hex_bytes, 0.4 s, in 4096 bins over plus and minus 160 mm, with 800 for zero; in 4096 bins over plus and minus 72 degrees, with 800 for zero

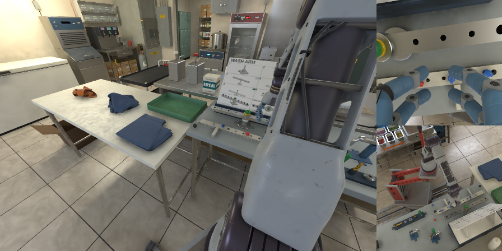R 399 392 582, 2 100 3, 81 1 -58, 26, tips 18 -21 147, 18 21 147, -18 20 147, -18 -20 147. Base. Head -31 37. Camera 1389, 0 60 80, 100 0 0

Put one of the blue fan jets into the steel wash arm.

75D921A227FA7BD7F7C92800800800800800800800800800800800800800800800800800
